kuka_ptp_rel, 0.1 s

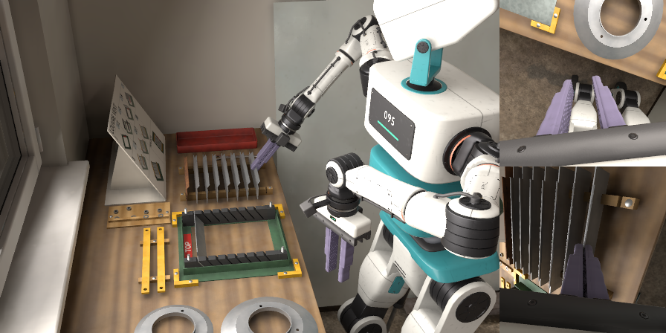R joints 76 115 -123 117 28 -16 -34, 296 -548 56, 58 -11 -81, -80 14 -59, 2. L joints 108 50 -106 129 -82 81 94, 341 180 218, -1 0 -100, 30 -95 0, 31. Torso joints 375. Base. Camera 837 1142 1135, -25 -82 -52, -95 30 -1

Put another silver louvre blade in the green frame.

R: PTP_REL {A1 -2.08, A2 0.42, A3 2.35, A4 0.77, A5 1.29, A6 -0.03, A7 -0.61}
R: GRIP(0.1)
